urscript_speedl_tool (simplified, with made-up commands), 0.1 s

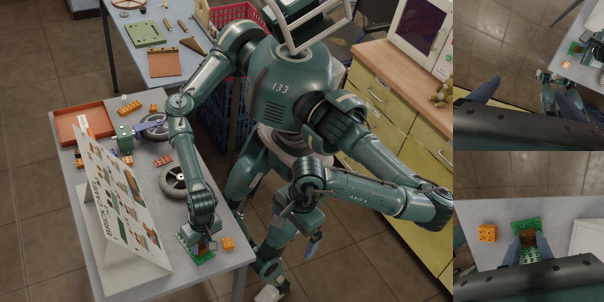R -18 1095 685, 0 100 0, -81 0 -58, 30. L 196 852 574, 0 100 0, -58 0 82, 110. Base. Camera 1129, 4 71 70, 100 -5 0

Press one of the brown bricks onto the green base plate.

right: speedl(in_tool([0.008, 0.003, -0.020, -0.01, 0.04, 0.04]), a=5)
right: rq_move(208)
left: speedl(in_tool([0.000, 0.000, 0.000, 0.00, 0.00, 0.00]), a=5)
left: rq_move(0)
set_base([0.000, 0.000, 0.00])
